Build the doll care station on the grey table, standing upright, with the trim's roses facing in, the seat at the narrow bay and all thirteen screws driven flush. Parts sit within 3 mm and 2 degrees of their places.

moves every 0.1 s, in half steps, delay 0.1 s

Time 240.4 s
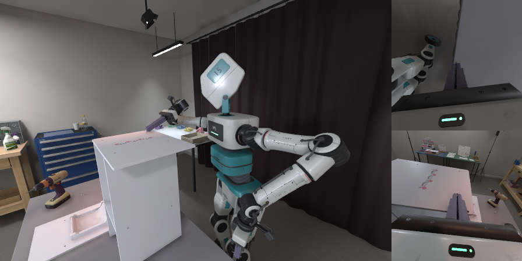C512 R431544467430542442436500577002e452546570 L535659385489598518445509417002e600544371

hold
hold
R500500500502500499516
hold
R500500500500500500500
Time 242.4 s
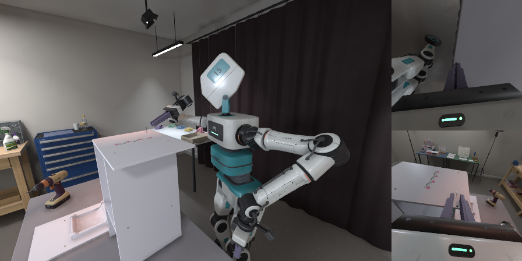C512 R437538472430542442436500577018e453541571 L535659385489598518445509417002e600544371

B475500500
B461500500
B451500499
B444500499
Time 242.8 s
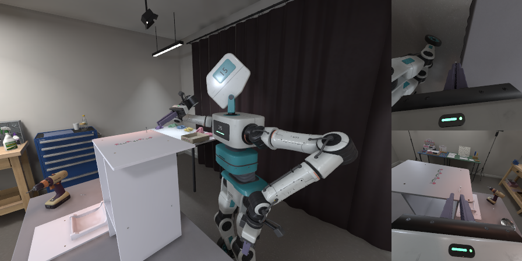C512 R449538476430542442436500577018e462541575 L547659389490598518444509417002e609544375

B440500499
B438500500
B440500500
B445500500
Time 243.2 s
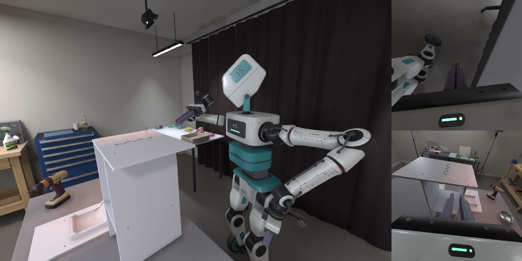C512 R477538486430542442437500577018e493541586 L575659399489598517444509417002e639544385

B454500499
B464500499
B476500500
B489500500
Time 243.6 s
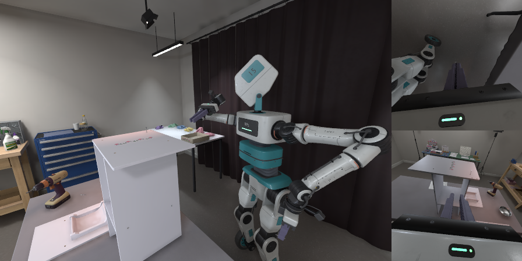C512 R493538492430542443437500577018e509541591 L591659405489598517444508417002e655544391

hold
hold
hold
R502498501
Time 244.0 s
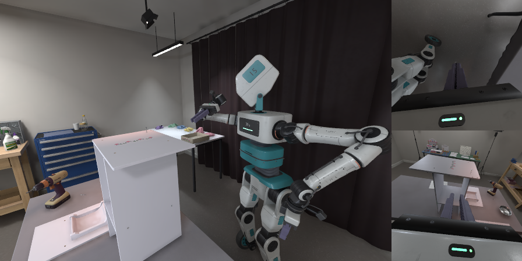C512 R493538492430542443437500577018e510541591 L591659405490598518444509418002e655544391

hold
hold
L473480479489510512500
L444456456476520524500
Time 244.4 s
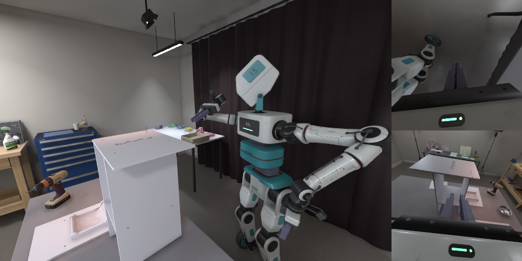C512 R493538492430542443437500577018e510541591 L590659404489598517443508418002e655544391

L423434441467528530500
L413420435460536534500
L412408438456538535500
L414398446456538534500
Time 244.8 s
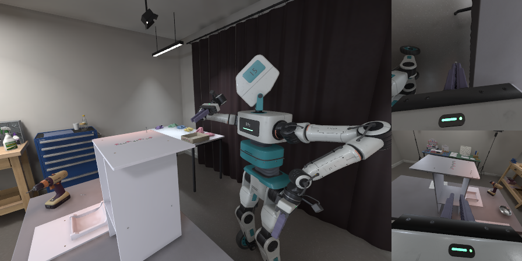C512 R493538492430542443437500577018e510541592 L573643391467594496428472436002e659540393

L417392457454540530500
L420390467454542528500e518496512
L424388476453542526500
L429386485452540522500
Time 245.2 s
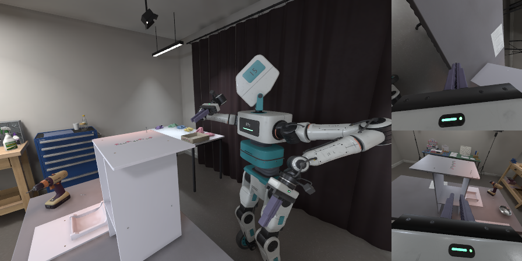C512 R493538492430542443437500577018e510541591 L553616382441578478424437481002e663537396

L432386496451540518500
L435386506451542516500
L438390516448542515500
L440396523448540513500e491512492
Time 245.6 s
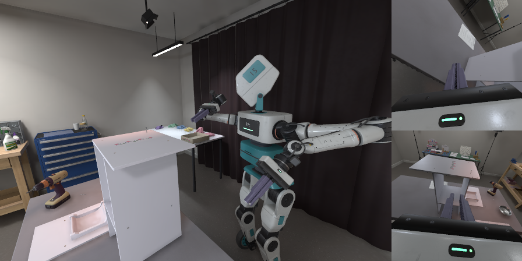C512 R493538492430542443437500577018e510541591 L541594382427562473432431524002e664537397

L441400534449540510500e482520487
L441404540446540509500
L441410548446540507500
L437414557445540505500
